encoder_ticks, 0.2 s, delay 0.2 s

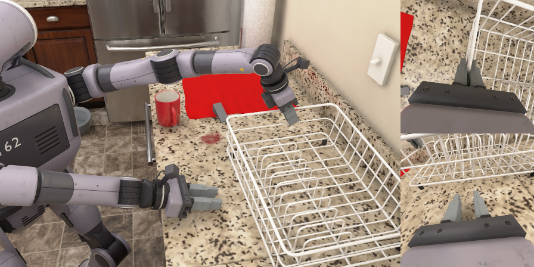R joints 109 -10 -129 69 -1 -17 -46, 596 185 39, 63 71 -30, 75 -67 -1, 30. L joints 108 29 -96 26 -106 86 42, 644 495 123, 30 37 -88, 75 -66 -2, 9. Torso joints 282. Camera 931 -332 678, -48 65 -59, 81 59 0
3285,1937,583,2831,2037,1855,1520,30,3277,2381,958,2339,838,3024,2529,9,282

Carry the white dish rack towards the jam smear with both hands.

3285,1937,583,2832,2037,1854,1520,30,3315,2380,938,2432,818,3119,2654,0,282
